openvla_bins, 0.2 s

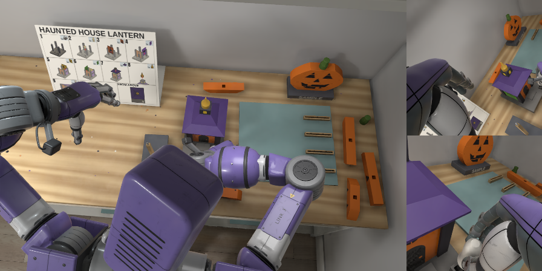R 55 52 1107, -9 9 99, 92 -38 12, 17, tips 15 32 124, 23 63 125, 6 63 125, -11 43 56. L -237 -34 709, 0 37 93, -59 75 -30, 96, tips 15 12 123, 21 -106 124, 4 -106 125, -13 -107 122. Base. Camera 1146, 0 -37 -93

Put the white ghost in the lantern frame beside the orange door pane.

123 126 137 127 130 129 5 128 128 128 128 128 128 128 128 128 128 128 128 128 128 128 128 128 128 255 128 128 128 128 128 128 128 128 128 128 128 128 128 128 128
